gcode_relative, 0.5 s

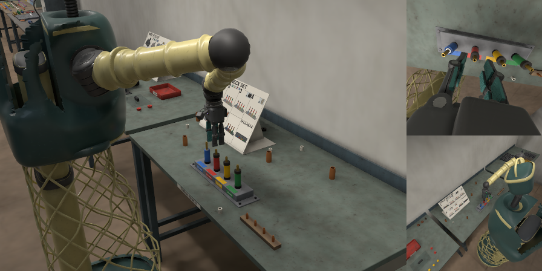R 498 -222 181, 0 0 -100, -1 -100 0, 40. Base. Camera -130 -1696 957, 33 84 -43, 92 -39 -5

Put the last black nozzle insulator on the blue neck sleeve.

G91 G1 X0.1 Y-0.4 Z8.3
